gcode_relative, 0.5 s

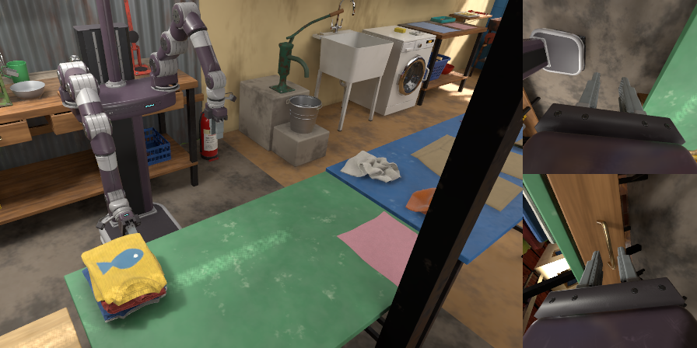R 623 -205 726, 91 -1 -42, -42 0 -91, 30. L 467 221 1003, 1 1 -100, 100 -1 1, 36. Base. Camera 1655 -478 1709, -66 52 -55, 59 80 6

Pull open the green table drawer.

T1 G91 G1 X12.2 Y-1.4 Z-4.2 A0.0 B0.0 C0.0 S29.2
